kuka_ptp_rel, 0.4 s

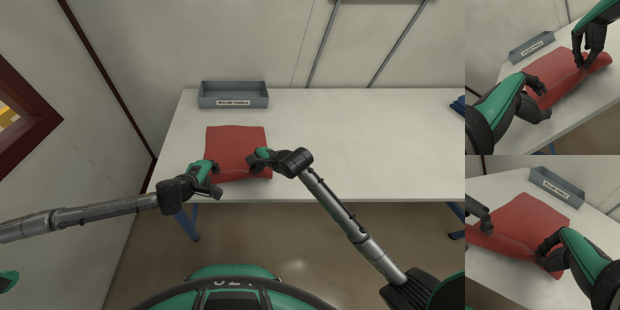R joints 11 26 -29 118 16 -69 39, 456 -79 848, 2 25 -97, 100 8 4, 2, tips 15 36 125, 24 52 126, 7 55 125, -10 42 56, -22 42 51. L joints 44 54 -80 126 -3 -55 89, 419 64 844, 22 -27 -94, -96 11 -25, 36, tips 15 -21 124, 24 -72 125, 7 -73 125, -10 -41 66, -21 -39 60. Torso joints 291. Base. Head 0 46. Camera 114 0 1341, 64 0 -77, 0 -100 0

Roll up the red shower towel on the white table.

R: PTP_REL {A1 0.45, A2 -0.09, A3 0.06, A4 -0.19, A5 0.57, A6 -0.56, A7 -0.18}
R: GRIP(0.0)
R: SET_thumb({thumb_x -0.5, thumb_y 1.5, thumb_z -0.2})
R: SET_index({index_x -0.6, index_y -1.2, index_z 0.8})
R: SET_middle({middle_x 0.3, middle_y -0.9, middle_z -0.6})
L: PTP_REL {A1 0.21, A2 -0.01, A3 0.06, A4 -0.08, A5 0.76, A6 0.03, A7 -0.29}
L: GRIP(35.5)
L: SET_thumb({thumb_x -0.1, thumb_y -0.9, thumb_z 0.0})
